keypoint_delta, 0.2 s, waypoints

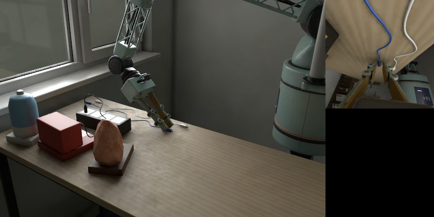R 16 616 1240, 60 64 -48, 63 0 78, 25. Base. Camera 643, 0 40 92, 100 -1 0

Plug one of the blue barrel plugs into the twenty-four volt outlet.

R500502500500502500500502500
